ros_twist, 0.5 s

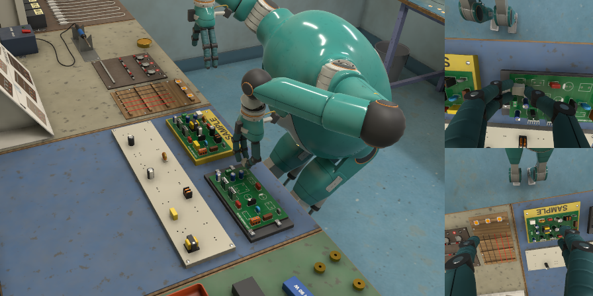R 361 -86 207, 0 0 -100, 0 100 0, 126, tips 0 -75 146, 12 74 147, -12 74 147. L 358 256 59, 1 -4 -100, -9 99 -4, 15, tips 0 16 146, 12 -17 147, -12 -16 147. Base. Camera 802 1104 834, -32 -72 -61, -93 37 5

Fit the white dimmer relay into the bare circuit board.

right_twist: {linear: {x: 0.000, y: 0.000, z: 0.000}, angular: {x: 0.00, y: 0.00, z: 0.00}}
right_gripper: {position: 0.126}
right_thumb: {thumb_x: 0.000, thumb_y: 0.000, thumb_z: 0.000}
right_index: {index_x: 0.000, index_y: 0.000, index_z: 0.000}
right_middle: {middle_x: 0.000, middle_y: 0.000, middle_z: 0.000}
left_twist: {linear: {x: -0.002, y: 0.002, z: -0.030}, angular: {x: 0.00, y: 0.01, z: 0.01}}
left_gripper: {position: 0.000}
left_thumb: {thumb_x: 0.000, thumb_y: 0.000, thumb_z: 0.000}
left_index: {index_x: 0.000, index_y: 0.000, index_z: 0.000}
left_middle: {middle_x: 0.000, middle_y: 0.000, middle_z: 0.000}
cmd_vel: {linear: {x: 0.000, y: 0.000}, angular: {z: 0.000}}
